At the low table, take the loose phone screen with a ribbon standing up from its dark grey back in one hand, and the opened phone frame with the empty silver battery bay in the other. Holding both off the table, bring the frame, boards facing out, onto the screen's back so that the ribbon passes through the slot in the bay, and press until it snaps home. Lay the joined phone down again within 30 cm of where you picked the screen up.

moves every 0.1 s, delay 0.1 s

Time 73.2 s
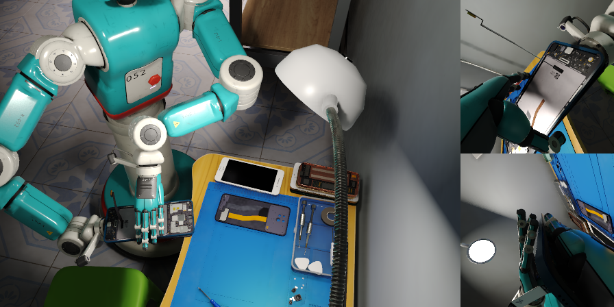C550 R459651344547412500588547503020t537569549i518596563m503601567r488596564l474581556e392638364 L461661349501600493501507600064t510504577i516414573m503398567r489412571l476420557e503624402

hold
Rl500499501 L500499501i499505504r502508505
Li498508505r502509505
Li498509505r501509505
Li499509505r501509504
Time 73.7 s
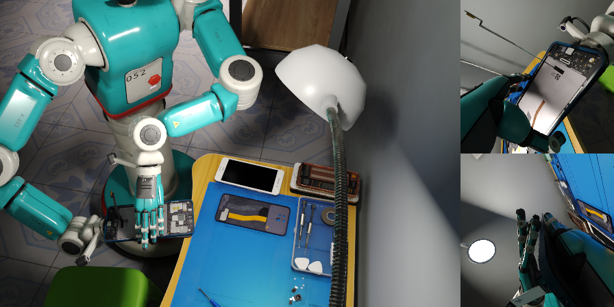C550 R459651344547412500588547503020t537569549i518596563m503601567r488596564l474581556e392638364 L461661349501600493501507600064t510504577i515419576m503398567r491420576l476420557e503624402

Li499509504r501510504
Li499509504r501510503
Rt500499501l500501500 Li500508503r501510503
Lt500496501i500505503r500510502
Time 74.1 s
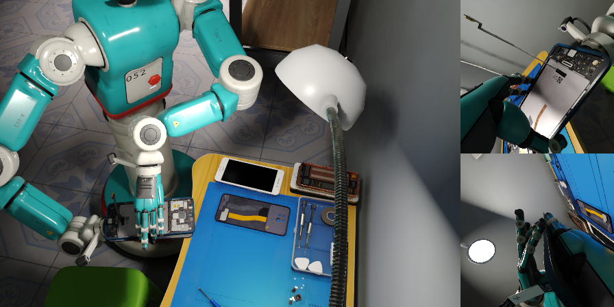C550 R459651344547412500588547504020t537569549i518596563m502602567r488596564l474581556e392638364 L461661349501600493501507600064t510507577i514423579m503398567r491427579l476420557e503624402

Lt499495501r500510502
Rt500499501 Li500504502
Rt501499501m501499502
Rt502499501
